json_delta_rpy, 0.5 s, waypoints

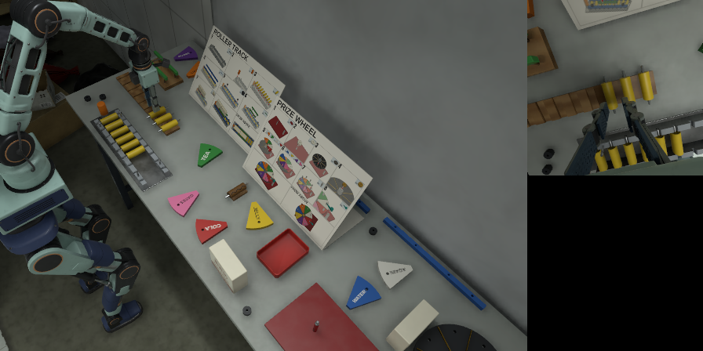R 510 122 79, 0 -1 -100, 1 -100 1, 30. Base. Camera 98 -1052 1223, 38 46 -80, 78 -62 1

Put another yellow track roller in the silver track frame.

{"arm": {"position": {"x": 12.6, "y": 10.1, "z": -7.1}, "rotation": {"roll": 0.3, "pitch": -0.5, "yaw": 0.0}}}
